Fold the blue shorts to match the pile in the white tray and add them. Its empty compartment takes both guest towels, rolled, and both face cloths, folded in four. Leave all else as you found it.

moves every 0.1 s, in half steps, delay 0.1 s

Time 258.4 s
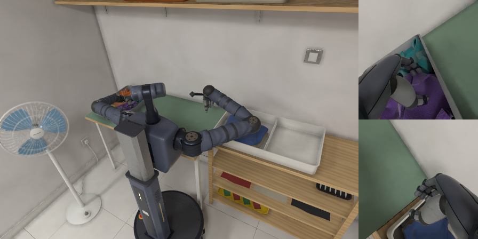C537 R524722566500600500506500600032t515524624i521570625m504570625r488571621l472572609e576696485 L372773676523595519452528417051t515486624i524420625m507420625r490460566l479461560e339707575

L502498502506500497500
L502498502504500496500
hold
L502498502502500498500
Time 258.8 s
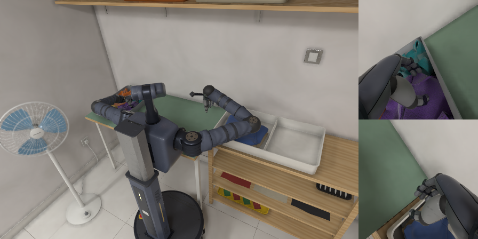C537 R524722566500600500506500600032t515524624i521570625m504570625r488571621l472572609e576696485 L373773677525594523453533418051t515487624i524420625m507420625r490460566l479461560e338708575

hold
hold
hold
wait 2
L500500500496500504500
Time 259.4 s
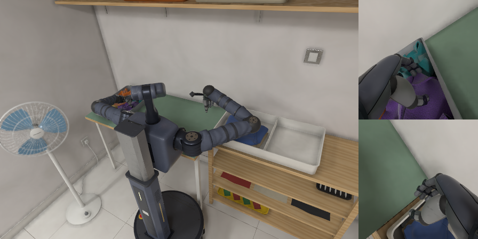C537 R524722566500600500506500600032t515524624i521570625m504570625r488571621l472572609e576696485 L373773678526594524454534418051t515487624i524420625m507420625r490460566l479461560e339708575

L502502500491500507500
L502502500487502509500
L502504502485502511500
L502504502483502512500
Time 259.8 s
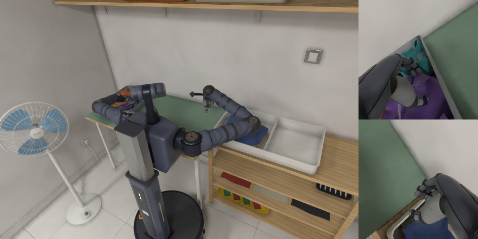C537 R524722566500600500506500600032t515524624i521570625m504570625r488571621l472572609e576696485 L373773678522596518452527417052t515487624i524420625m507420625r490460566l479461560e340708576

L502504502483502512500
L502504502483502512500
L502504502483502514500
L502504502483502514500
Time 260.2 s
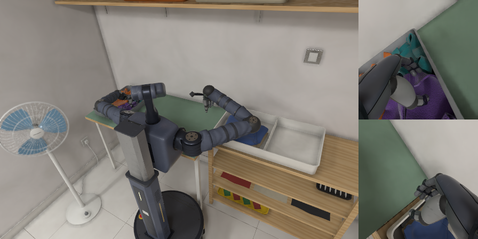C537 R524722566500600500506500600032t515524624i521570625m504570625r488571621l472572609e576696485 L373775678512599503449509415052t515487624i524420625m507420625r490460566l479461560e345709581

L502504502485500513500
L502504502487500509500
L502502500491502507500
hold
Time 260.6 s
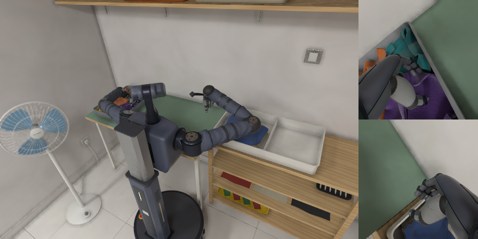C537 R524722566500600500506500600032t515524624i521570625m504570625r488571621l472572609e576696485 L373775678505600494448497415052t515487624i524420625m507420625r490460566l479461560e348710585

Lm499500501
hold
Li500499500
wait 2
Lt500491500i500508500m500509500
L500502502502500498500t500488500i500512500m500512500
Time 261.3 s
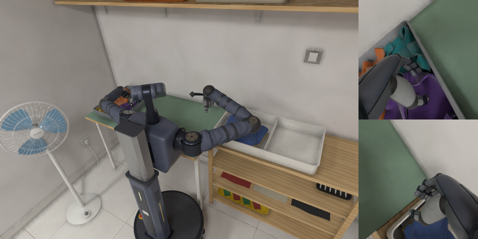C537 R524722566500600500506500600032t515524624i521570625m504570625r488571621l472572609e576696485 L373775677503600492447495415052t515487624i524420625m506420626r490460566l479461560e349710585

L500500502504500496500t500488500i500512500m500513500
L500500502506498497500t500490500i500512500m500512500
L500500502507498495500t500491500i500504500m500506500
L502500502507500495500t500497500i500505500m500505499
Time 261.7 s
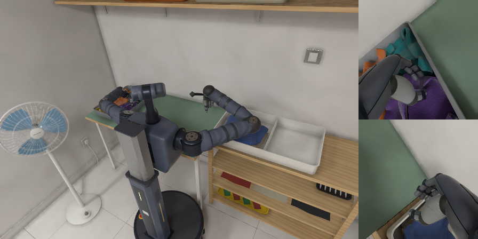C537 R524722566500600500506500600032t515524624i521570625m504570625r488571621l472572609e576696485 L373775678505600495448499415025t515474624i524433625m506434626r490460566l479461560e348710584

L502498502508500497500t500497500i500503500
L502498504508500497500t501495498i500504499m500504498l500500499
L500500502507500495500t502480493i499510497m500510496r500500498l500500498
L500500502507498495500t503471488i498514495m499515494r500500497l501500497
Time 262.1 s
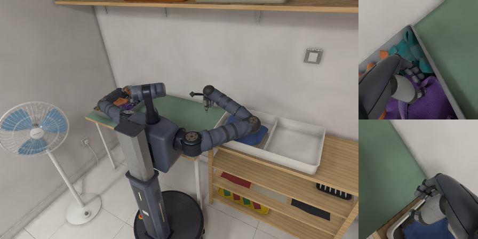C537 R524722566500600500506500600032t515524624i521570625m504570625r488571621l472572609e576696485 L374775679508600501448505415015t515469624i524438625m506439625r490460566l479461560e346710583

L502498502507498495500t502479492i498510497m500510496
L500498502507500495500t501486495i499507498m500507498r500500497l501499497
L500498502509500495500t501490496i499505498m500505498r500500497
L502500502508500497500t500494498i499504499m500505499l500500498
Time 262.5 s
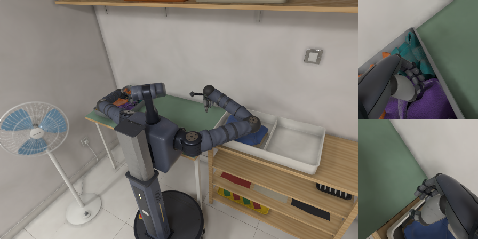C537 R524722566500600500506500600032t515524624i521570625m504570625r488571621l472572609e576696485 L374775680513599507449512415001t516459622i523443624m506444624r490460562l479460556e345710581

L502500502506500497500t500497499i500503499m500504499r500500497l500500498
Lt499500500i500502500m500502500l500500498
Lt499501501i500501500r500499498l500499498
Lt499502501m500501500
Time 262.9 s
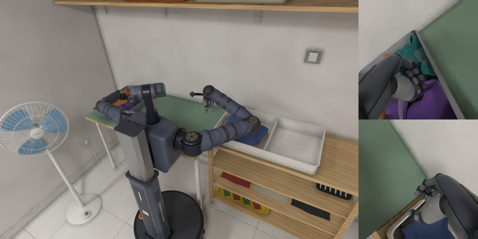C537 R524722566500600500506500600032t515524624i521570625m504570625r488571621l472572609e576696485 L374775680515598510449516415002t516461622i524443624m506444624r491460559l479460554e344710581

L500500500i500500501r499499501l500499501
Lt500501500r499500502l500500502
Lr500500503l500501503
Lr500500503
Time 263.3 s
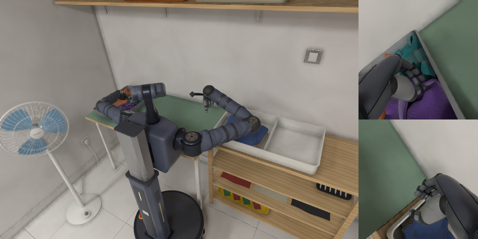C537 R524722566500600500506500600032t515524624i521570625m504570625r488571621l472572609e576696485 L374775680515598510449516415004t515463623i523443625m506445625r490459559l478459554e344710581

Lt500499500i500501499l501501502
Lt500495499i500503499m500503499
Lt501490497i499505498m499505498r500500498l500499499
Lt501490497l500500498
Lr500500497l501499498
